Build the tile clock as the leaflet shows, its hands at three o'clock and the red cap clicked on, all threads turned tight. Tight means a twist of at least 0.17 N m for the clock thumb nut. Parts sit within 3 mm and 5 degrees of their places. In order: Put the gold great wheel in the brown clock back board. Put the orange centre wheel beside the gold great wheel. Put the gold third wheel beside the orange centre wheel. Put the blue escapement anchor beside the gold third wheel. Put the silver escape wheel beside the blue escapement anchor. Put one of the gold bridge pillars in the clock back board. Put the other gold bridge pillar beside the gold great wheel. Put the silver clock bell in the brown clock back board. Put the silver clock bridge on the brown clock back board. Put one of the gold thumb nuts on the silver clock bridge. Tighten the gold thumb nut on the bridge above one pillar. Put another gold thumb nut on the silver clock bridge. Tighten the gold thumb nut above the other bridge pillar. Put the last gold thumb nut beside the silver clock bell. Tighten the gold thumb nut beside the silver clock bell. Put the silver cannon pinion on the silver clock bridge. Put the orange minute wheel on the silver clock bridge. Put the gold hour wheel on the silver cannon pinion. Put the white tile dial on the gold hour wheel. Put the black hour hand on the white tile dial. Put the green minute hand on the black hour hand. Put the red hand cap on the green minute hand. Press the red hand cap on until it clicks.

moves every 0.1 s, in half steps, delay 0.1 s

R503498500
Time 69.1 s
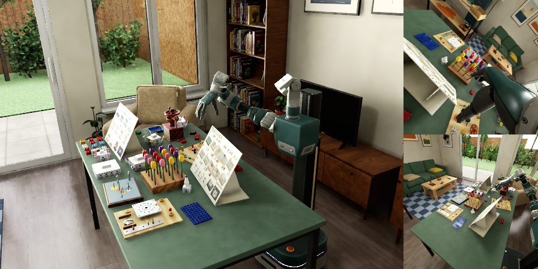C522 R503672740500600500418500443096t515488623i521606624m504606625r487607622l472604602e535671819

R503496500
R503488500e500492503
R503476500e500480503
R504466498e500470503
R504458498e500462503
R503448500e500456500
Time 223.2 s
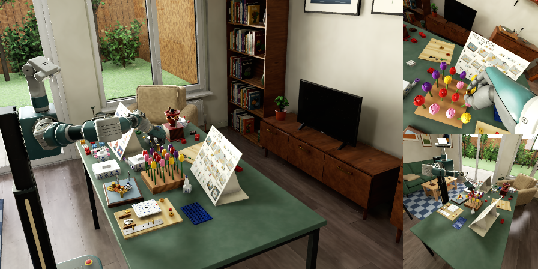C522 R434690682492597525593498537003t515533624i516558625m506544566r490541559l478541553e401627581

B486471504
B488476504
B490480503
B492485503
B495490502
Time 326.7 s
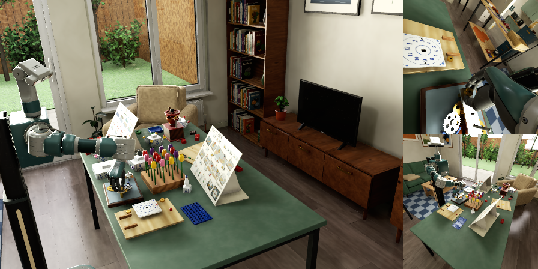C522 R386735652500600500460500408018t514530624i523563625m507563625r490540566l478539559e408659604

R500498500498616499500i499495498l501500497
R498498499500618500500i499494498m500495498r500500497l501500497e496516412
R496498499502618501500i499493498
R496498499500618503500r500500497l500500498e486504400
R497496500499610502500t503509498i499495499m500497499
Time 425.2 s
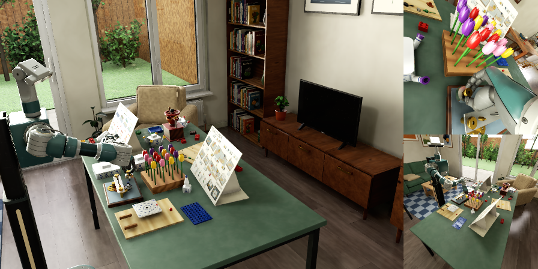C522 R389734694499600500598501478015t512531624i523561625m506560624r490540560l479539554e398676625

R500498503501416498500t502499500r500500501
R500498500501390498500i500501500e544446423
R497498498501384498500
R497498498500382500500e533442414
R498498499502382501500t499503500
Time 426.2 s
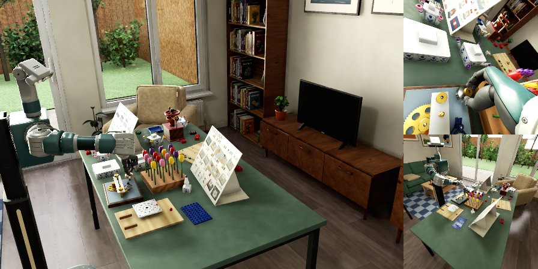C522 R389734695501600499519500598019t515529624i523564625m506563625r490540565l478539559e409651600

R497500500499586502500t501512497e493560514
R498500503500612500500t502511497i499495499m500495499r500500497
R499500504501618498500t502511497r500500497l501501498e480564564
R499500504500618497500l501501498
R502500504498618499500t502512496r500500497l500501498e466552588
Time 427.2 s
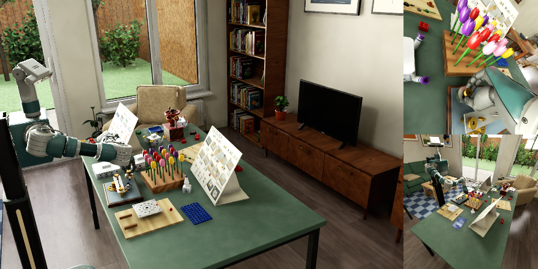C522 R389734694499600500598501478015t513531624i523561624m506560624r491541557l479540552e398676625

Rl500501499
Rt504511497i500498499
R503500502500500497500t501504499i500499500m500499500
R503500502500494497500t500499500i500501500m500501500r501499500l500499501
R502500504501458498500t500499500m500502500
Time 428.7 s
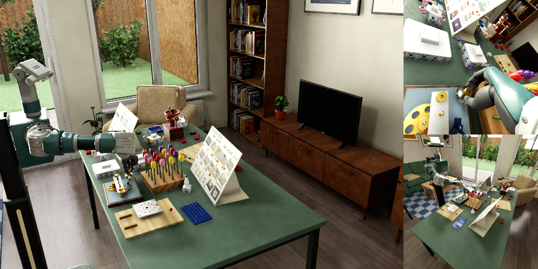C522 R389734695500600500518500598019t515530624i523566625m506563625r490540565l479539559e409651600

R498500503498584499500t501509498i500496499m500496499r500500497l501500497e492566511
R498500503498610499500t502509497i500496499m500496498r500500497l501500497e486570541
R499500504500618500500t502510497m500495498r500500497l501501498
R499500504500618497500t502512497i499496499l500500498e473558581
R502498504500618497500t502513496r500501497l500500498
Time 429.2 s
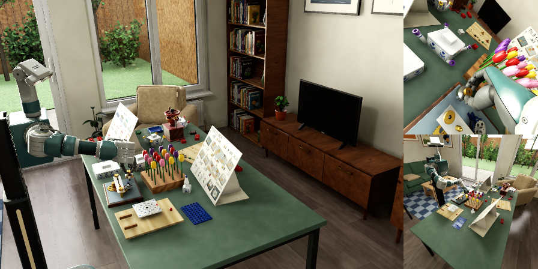C522 R389734694499600500582501557015t514531624i524562625m506561624r490541560l479540555e407664606

R502498504498620499500l500500498e458552588
R503500502498614499500t503511497i500498499m500497499
R503500502497576498500t502504499i500499500m500499500r500499500l501500500
R502498501500528497500t501500500i500501500m500501500r500499501l500500501
R502498501501466498500t501499500i500502500m500501500e517476483
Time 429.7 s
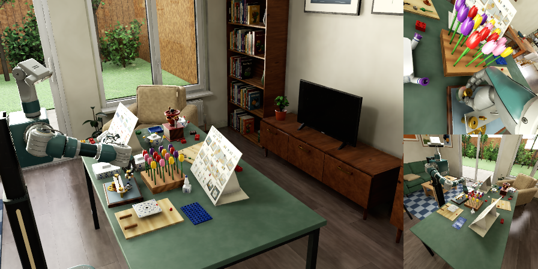C522 R389734695499600500597501477016t512530624i523562625m506560625r490541558l479540553e397677625

R502500501501416498500i500503500m500502500r500500501l500500501
R500498500501390498500i500501500
R497498498501384498500e539446415
R497498498501382498500
R498498499501382498500e526440421
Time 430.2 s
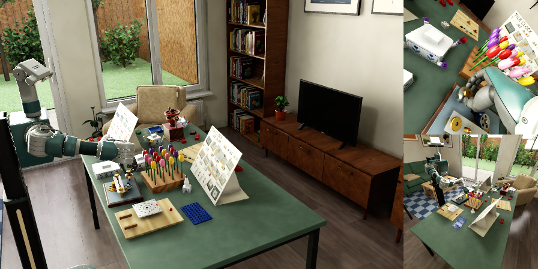C522 R389734695500600500585500552021t514528624i523563624m506563625r490540560l478540554e405667612

R497498500502382501500
R496498499502388501500t501502500i500501501m500499501r500500506l500499505e514422466
R499496502503426500500i500502501m500500501
R499496502503476500500t502507499i500499500m500498499r500500503l500500503
R497500500500536500500t502513497i500495499m500494498r500501498l501501498
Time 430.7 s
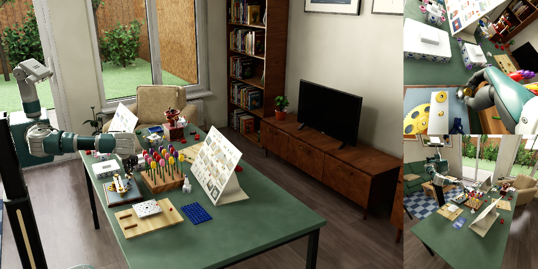C522 R389734695501600499517500598019t514529624i523565625m506563626r490540565l478539559e409651600

R497500500499584502500t502514496i499493498m500494497r500500497e492562511
R498500503500610500500t502513496m500494498r500500497l501501497
R499500504501618498500i499494498r500500497l500500498e480564564
R499498504500620497500t502513496l500500498
R502500504498618499500r500500497l500500498e464552590
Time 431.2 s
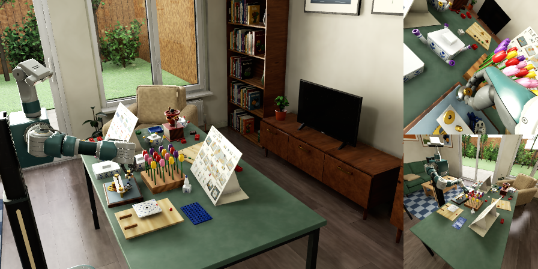C522 R389734694499600500582500557015t514532624i523562625m506560624r490541561l479540555e407664606

R502500504498618499500t503514496i500496499l500501498
R502498504498614499500t503512497i500497500m500496499e457540582
R500500503498576499500t502505499i500499500m500499500r500500501l500500501
R503500502500526497500t501500500i500501500m500501500
R502500501500464497500t501499500i500502500m500501500e517476483
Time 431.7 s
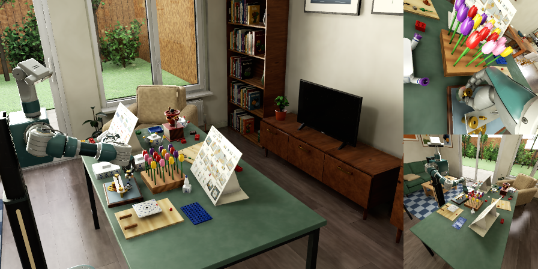C522 R389734695499600500597501476016t512530624i523561625m506561625r491541559l478540554e398676625

R502498501501416498500t501499500i500503500m500502500
R500498500501390498500i500501500e543442428
R498498499501384498500
R497498498501384498500t500502500
R497498498500384500500t500502499e525446418
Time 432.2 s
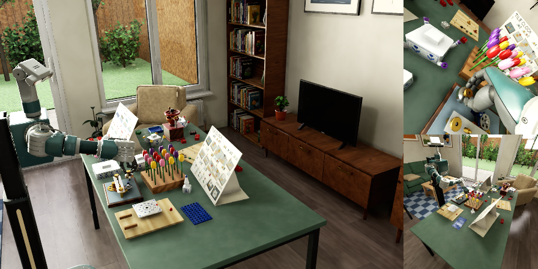C522 R389734695500600500585500552021t513527624i523563625m506563625r491541560l478540554e405666613

R497498500502382501500e520432436
R497498500502386501500t502503500i500502501m500499500r500500506l500499505
R499496502503426500500i500501500
R499496502503476500500t502507499i500498500m500497499r499500503l501500503
R497500500502536501500t502512497i499494499m500495498r499500497l501501498e498528496
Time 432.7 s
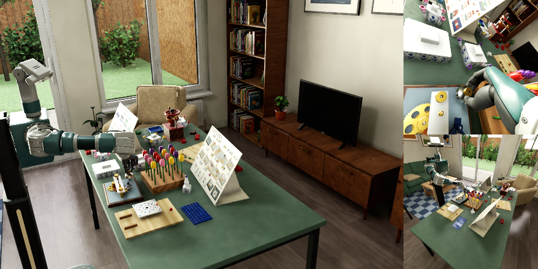C522 R389734695500600499518501598019t515530624i524565625m506562625r491540565l478539559e409651600

R497500500500584500500t501509497i499497499m500497498r500500497
R498498503500610500500i499497499m500496499r500500497l501500498e485570543
R499498504498618499500t502509497r500500497l500500498
R499498504498618499500t502511497i500496499m499495498l500500498e473552584
R500498503500618497500t503513497r500501497l500500498
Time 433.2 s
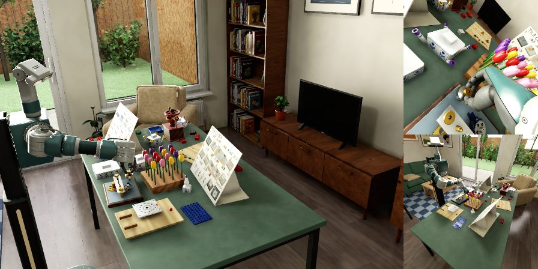C522 R389734694499600500582501557016t514531624i523562625m506561625r490540560l479540555e407663607

R502498504500618497500r500501497l500501498e459552586
R502498504498614499500t502511497m500497499r500500498
R503498502498576499500t501504499i500499500m500499500r500499500l501500500
R502498501498528499500t501500500i500501500m500501500r500500502l500499501
R502498501500466497500t501499500i500502500m500501500r500500502
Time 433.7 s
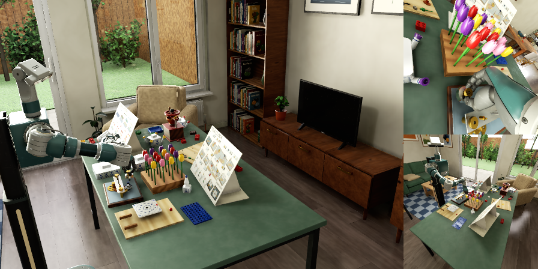C522 R389734695499600500597501477017t512529624i523561625m506561624r490540558l479541553e398676625

R502498501501416498500i500503500m500502500l500500501e535456449
R500498500501390498500i500501500m500501500
R497498498501384498500e541440416
R497498498501382498500
R498498499503382500500e525442418
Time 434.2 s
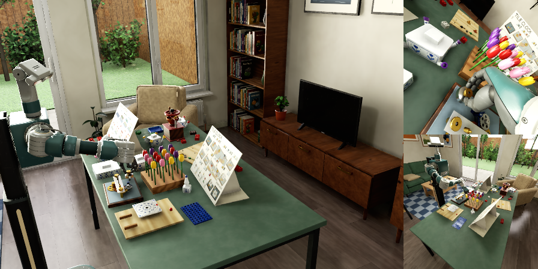C522 R389734695500600500585500553020t514527624i523563624m506562624r490541560l478540554e405667613

R497500500502384501500t500501499
R496498499502390501500t502503500i500501501m501500501r500500506l501499505e513424468
R497496500503426500500i500501501m501501501
R499496502503474500500t502507499i500498500m500498500r500500503l500499503
R497500500499536502500t501512497i499495499m500495498r500500497l500500498
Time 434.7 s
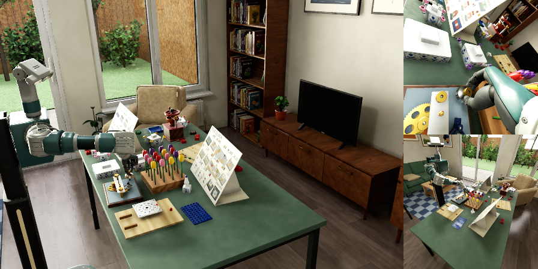C522 R389734695501600500517500598019t515530624i524564625m506563625r490540565l479539559e409650600

R499500502499586502500t501509497i500497498m500496498r500500497e492566511
R500500503500612500500t501509498r500500497l501501497
R499500504500618497500t502509497i499497499m500496498r500500497l501501498e480562567
R499498504498618499500t502511497i499496500l501501498
R502498504498618499500t503512496i499496499r500500497l500500498e466552588
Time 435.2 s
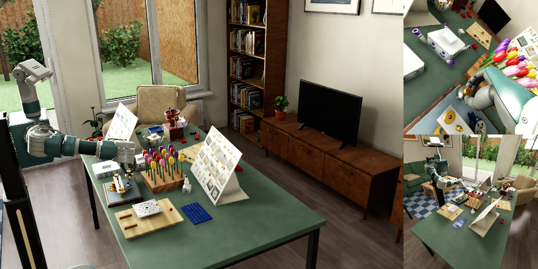C522 R389734694499600500582501557016t514531624i524563624m506561624r490540560l479540555e407664607

R503498502498620499500t504514496i499496499m500496499l500500498
R503498502498614496500r500501498l500500498e454550580
R502498501498578496500l500501498
Rr499501498
hold
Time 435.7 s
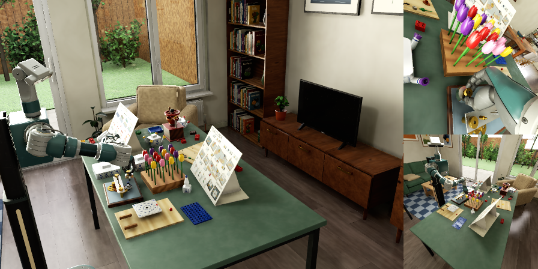C522 R388734695500600500597500476015t513531624i523562625m506561624r491541557l479541552e397676625

hold
Rt503508498i500498499m500498499r500501500
R503500502500492500500t500501500i500499500m500499500r500500501
R503500502501454498500t500499500i500501500m500501500
R502498501501412498500t500499500i500502500m500502500e538454446
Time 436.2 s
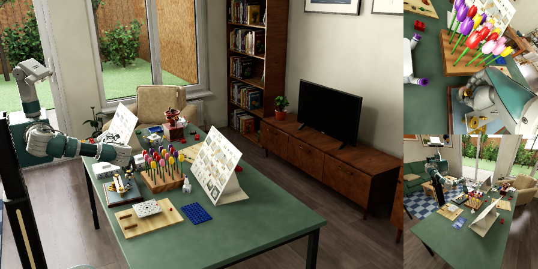C522 R389734695499600500598501480017t512529624i523562624m506560624r490542557l478541551e397676626

R500498500501390498500m500502500
R498498499500384500500i500501500e541442414
R497498498502382501500
R497498498503382500500t500502499e525444418
R497498498503384500500
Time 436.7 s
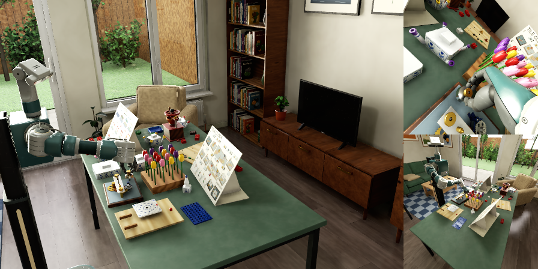C522 R389734695500600499571501571020t513528624i523563624m506563625r490541557l478541551e406664608

R497498500503392500500t502503500i500500501m500499501r500499509l500498508e513422470
R499496502503430500500t502503501i500502501m500498501
R499496502502480501500t502503501
R497500500499542502500t501502499i500499499m500499499
R497500500499588502500t501506498i500496499m500497498r500500498l501500499e491568513
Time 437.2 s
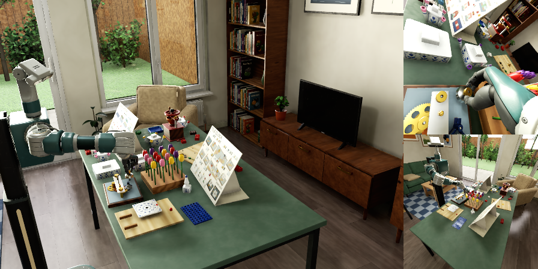C522 R389734695500600499522501598018t515531625i523565625m506562626r490540566l478539559e409651600

R499500502500612500500t501507498i500496499r500500497l501501497
R499498504500618497500t501507498i499496499m500496498r500500497e479562568
R499498504500618497500t502509497i499496499r500500497l501501497
R499500504498618499500t503511497m500496499r500500497e464552590
R500500503498618499500t504513496r500500497l500500498
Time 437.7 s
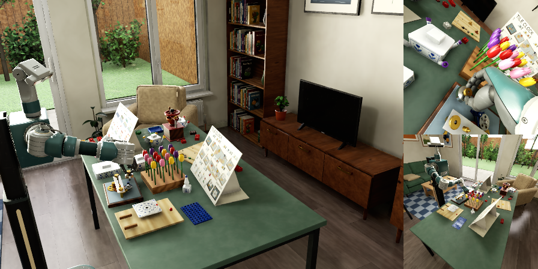C522 R389734694499600500593501537015t513531624i523562624m506560624r490540562l479540556e405667611

R502498504497610498500t503510497m500497499
R500498503498572499500t501504499i500499500m500499499r500500501l500500501
R500498503500522497500t501500500i500501500m500501500e491504516
R503498502501460498500t501499500i500502500m500501500
R502498501501412498500m500501500e538454446
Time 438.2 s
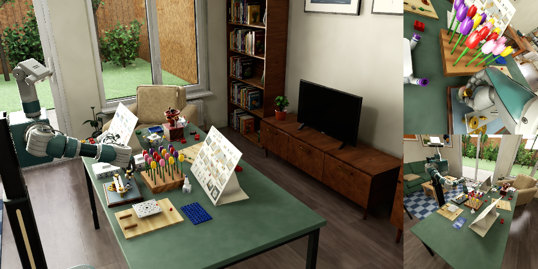C522 R389734695500600500598500480017t511529624i523562624m506561624r490540561l479540555e397677625

R500498500501388498500i500501500
R498498499501384498500i500499500e541444414
R497498498501382498500i500499500
R498498499501382498500e526440421
R496500499502382501500
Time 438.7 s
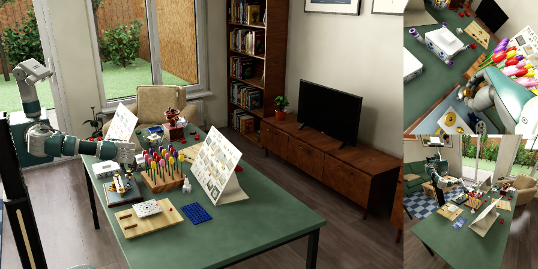C522 R389734695500600499571500571019t513528624i523563625m506561624r490540562l479540555e406665607

R496498499502392501500t502502501i501503501m500499501r500500504l500499504e513424470
R499496502504432501500t502503500i500501500m500500501
R499496502502482501500t502508498i500497499m500497499r500500501l500500501
R497500500499542502500t502513496i499494498m500495497r500500497l501500497
R497500500498588499500e490564518
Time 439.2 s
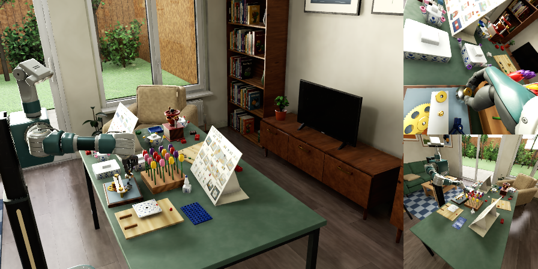C522 R389734695500600499522501598016t514531624i523563625m506561625r490540564l478539558e409652600

R498500503500612500500t502512497i499495499m499494498r500500497l501501498
R499498504500618500500i499494499r500500497l500501498e478564567
R500498503498618499500l500500498
R500500503498618496500t503513496i500496499r500500497l500500498e464552590
R500500503500618497500
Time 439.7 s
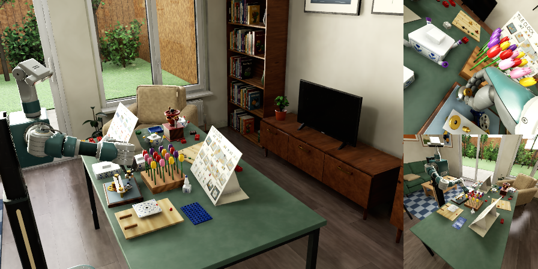C522 R389734694499600500593501536015t513531624i523561625m506560624r490540560l479540554e405668611

R500500503498610499500t503510497i500498499m500497499l500500499e458538581
R502500501498572499500t501504499i500499500m500499500r500500501
R503498502498522499500t501500500i500501500m500501500l500500501
R502498501500460497500t501499500i500502500m500501500e519472479
R502500501501412498500t501499500i500503500m500502500
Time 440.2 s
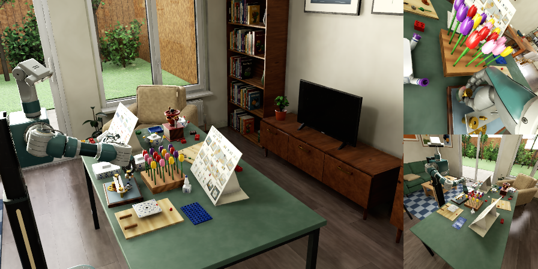C522 R389734695499600500598501480017t512529624i523561624m506561625r490540559l478540553e397676625

R500498500501388498500i500501500
R498498499500384500500e539444415
R496498499501384498500
R496498499503384500500e526438421
R496498499502382501500
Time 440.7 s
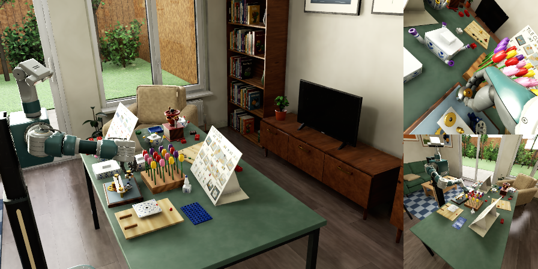C522 R389734695500600499571500570020t513527624i523563624m506562625r490540560l478540554e406663608

R498496499502390501500t502504500i500500501m501498500r500500507l500499506
R499496502503430500500t502503500i500502501m501500500
R499498502503482500500t502507499i500499500m500498499r500501503l501500503
R496500502500542500500t501511497i499496499m500496498r500500498l501501498e497534500
R497500500499588502500t501509498i500497499
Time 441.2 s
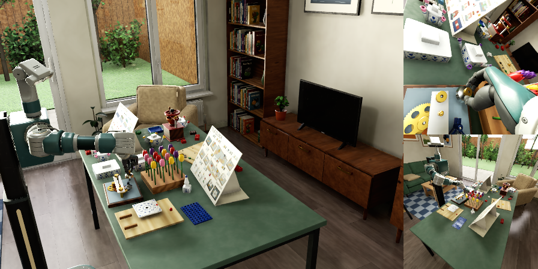C522 R389734695501600499522500598017t514531624i524564625m506562625r490540565l479539559e409651600

R498500503500612500500t502509498i500497499r500500497l500500497e485570543
R499500504500618500500t503510497i499496499m500495498r500500497l500500498
R499498504500618497500t503511496l500500498e472556583
R502498504498618499500t503512496r500500497l500501498e466550588
R502500504498618499500i500497499l500501498
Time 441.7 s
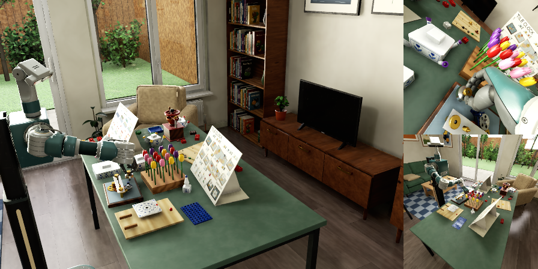C522 R389734694499600500593501537015t514531624i523562625m507560624r491540561l479540555e405667611

R502498504498612499500t502510497i500498499m499497499e456550577
R500498503498572496500t501504499i500500499m500499500r500500501l500499500
R500498503498520496500t501500500i500501500m500501500l500499501
R502498501501460498500t502499500i500502501m501502500
R502498501501414498500i500502501r500500501l500500501e537456443
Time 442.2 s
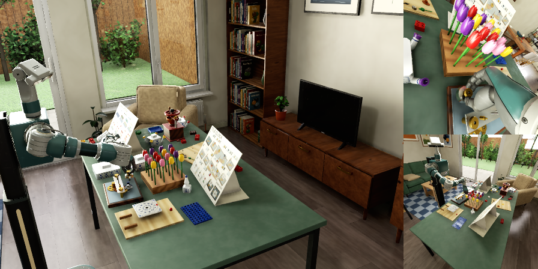C522 R389734695500600500598500481018t512529624i523562624m506561624r491540560l478540554e397676626

R500498500501390498500
R498498499500384500500e539444415
R497498498500382500500
R498498499503382500500t499502500e525440422
R497500500503384500500
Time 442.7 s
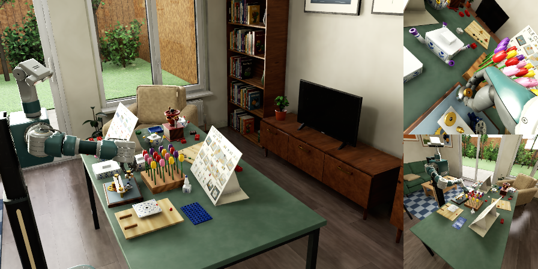C522 R389734695500600499571501571020t514528624i523564625m507562624r491540561l478540555e406664608

R497498500502392501500t501502500i501499500m499499501r499500505l501499505
R497496500502430501500t501501500i501501500m499501501
R499496502502482501500t501506499i500498500m499498500r500501503l500500503
R497500500500542500500t501511497i499496499m500496498r500501498l500501498e496534502
R497500500500588500500t501509498m500497498r500500497
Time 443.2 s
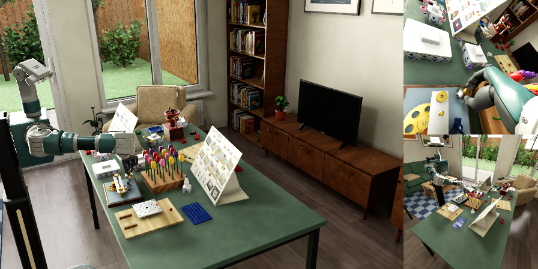C522 R389734695500600499522501598017t515530624i524563625m506562625r490540565l479539559e409651600

R498500503500612500500t502508498m500497499r500500497l501500497e485570543
R499500504500618500500t502509498i499496499m500496499r500500497l501501498
R502500504498618499500t503511497r500500497l500501498e473554581
R502500504498620499500t503512496i499496499m500496498r500500497l500500498
R502500504497620498500t503513496r500501497l500500498e457552590
